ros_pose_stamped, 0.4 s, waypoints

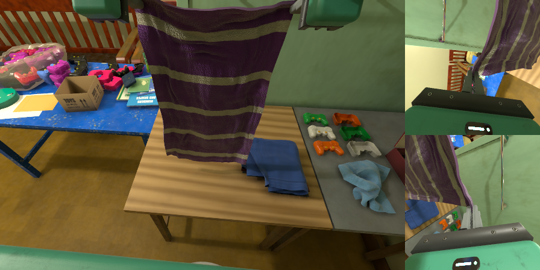R 500 -118 1349, 84 0 -54, 54 0 84, 3. L 501 149 1350, 85 -4 -53, -53 -1 -85, 3. Base. Head 5 49. Camera 132 7 1439, 66 5 -75, 8 -100 0
right_pose: {position: {x: 0.5004, y: -0.1179, z: 1.3489}, orientation: {x: 0.618, y: 0.621, z: 0.341, w: 0.340}}
right_gripper: {position: 0.0026}
left_pose: {position: {x: 0.5014, y: 0.1494, z: 1.3502}, orientation: {x: -0.614, y: 0.623, z: -0.357, w: 0.326}}
left_gripper: {position: 0.0033}
base: {forward: 0.0000, left: 0.0000, turn_left: 0.000}
head: {pan: 0.081, tilt: 0.849}

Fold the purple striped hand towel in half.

right_pose: {position: {x: 0.4941, y: -0.0869, z: 1.3311}, orientation: {x: 0.630, y: 0.633, z: 0.320, w: 0.318}}
right_gripper: {position: 0.0003}
left_pose: {position: {x: 0.4953, y: 0.1814, z: 1.3324}, orientation: {x: -0.621, y: 0.638, z: -0.342, w: 0.302}}
left_gripper: {position: 0.0000}
